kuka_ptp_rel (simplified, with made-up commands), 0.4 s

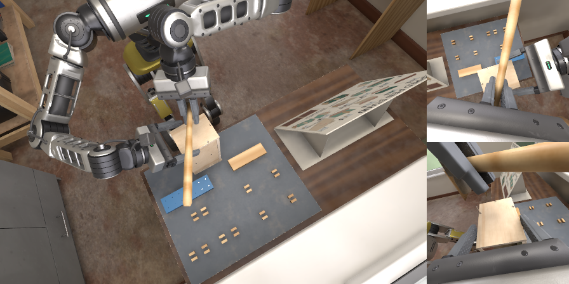R joints 48 52 -35 103 -65 72 -49, 446 -128 252, 5 87 -49, 100 -6 1, 90. L joints 105 3 -77 87 -96 92 51, 444 -96 331, 37 -18 -91, -55 -83 -5, 12. Torso joints 388. Base. Camera 686 -160 806, -32 15 -94, 56 83 -6

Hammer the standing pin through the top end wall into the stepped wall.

R: PTP_REL {A1 -0.37, A2 -0.07, A3 -0.09, A4 -0.21, A5 -0.12, A6 -0.14, A7 -0.46}
R: GRIP(78.5)
L: PTP_REL {A1 -0.03, A2 -0.02, A3 -0.02, A4 -0.10, A5 -0.01, A6 -0.03, A7 -0.08}
L: GRIP(0.0)
